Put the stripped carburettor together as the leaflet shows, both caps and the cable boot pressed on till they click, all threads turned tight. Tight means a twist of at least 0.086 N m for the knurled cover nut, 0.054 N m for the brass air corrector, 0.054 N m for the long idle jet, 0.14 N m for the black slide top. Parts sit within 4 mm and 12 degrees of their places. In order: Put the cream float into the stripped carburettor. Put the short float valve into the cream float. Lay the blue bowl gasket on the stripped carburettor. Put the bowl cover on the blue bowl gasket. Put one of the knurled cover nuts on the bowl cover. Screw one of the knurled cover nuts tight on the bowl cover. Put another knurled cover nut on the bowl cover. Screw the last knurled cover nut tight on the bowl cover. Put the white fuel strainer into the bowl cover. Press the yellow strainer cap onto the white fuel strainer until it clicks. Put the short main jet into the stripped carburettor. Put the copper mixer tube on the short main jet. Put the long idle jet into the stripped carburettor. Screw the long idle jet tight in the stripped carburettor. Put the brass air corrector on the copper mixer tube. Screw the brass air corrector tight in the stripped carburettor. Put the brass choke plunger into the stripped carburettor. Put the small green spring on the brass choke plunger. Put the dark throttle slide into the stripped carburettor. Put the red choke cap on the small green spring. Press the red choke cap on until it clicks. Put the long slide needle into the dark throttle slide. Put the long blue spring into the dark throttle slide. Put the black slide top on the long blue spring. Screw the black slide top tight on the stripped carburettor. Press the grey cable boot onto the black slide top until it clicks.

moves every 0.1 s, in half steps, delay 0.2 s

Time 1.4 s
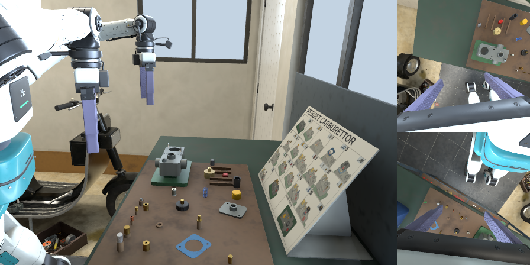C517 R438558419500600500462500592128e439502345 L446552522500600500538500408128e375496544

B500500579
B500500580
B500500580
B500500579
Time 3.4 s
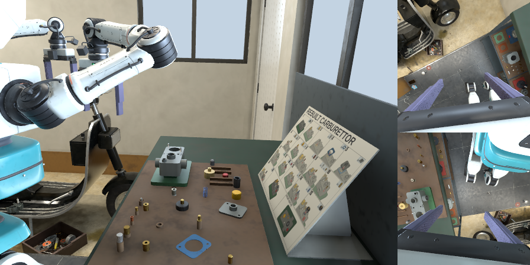C517 R419557491500600500407500536128e474502441 L351552568500600500593500464128e286496532

B546500500
B554500500
B559500500
B561500500
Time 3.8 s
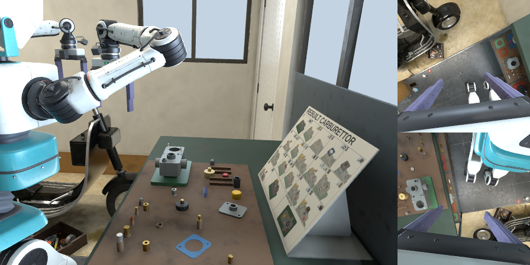C517 R426558509500600500407500536128e481502459 L358552587500600500593500464128e293496551

B561500500
B558500500
B553500500
B545500500
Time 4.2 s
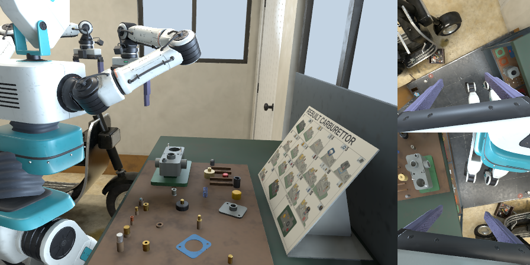C517 R436558535500600500407500536128e491502484 L368552613500600500593500464128e303496576

B536500500
B524500500
B512500500
B503500498
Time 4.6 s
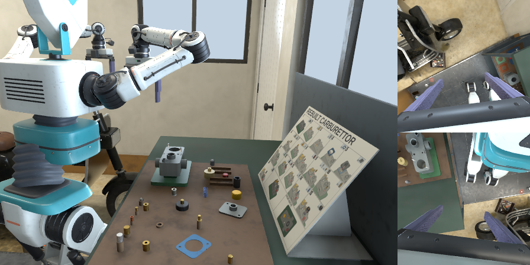C517 R442558551500600500407500536128e497502500 L374552628500600500593500464128e309496591

B499500490
B499500480
L503500501 B500500471
R502500499 B501500462
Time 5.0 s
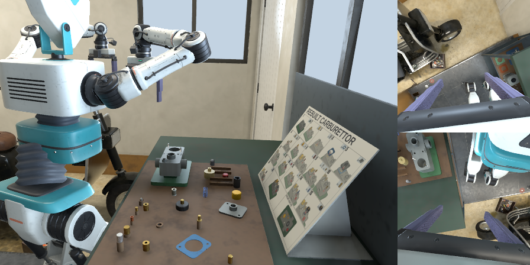C517 R444558548500600500408500539128e497502496 L378552628500600500592500461128e312496594

L502500499 B501500453
B500500446
B500500440
B500500434
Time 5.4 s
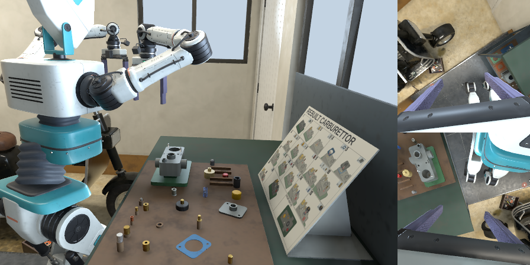C517 R451558537500600500414500552128e496502478 L397552626500600500586500448128e328496601

B500500429
L502500499 B500500425
B500500423
B500500422
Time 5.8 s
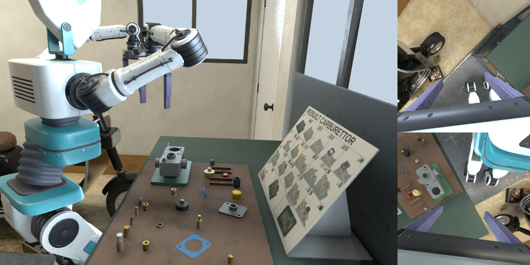C517 R459558518500600500428500569128e490502451 L426552616500600500572500431128e352496607

R499500498 B500500422
B500500423
B500500426
B500500430
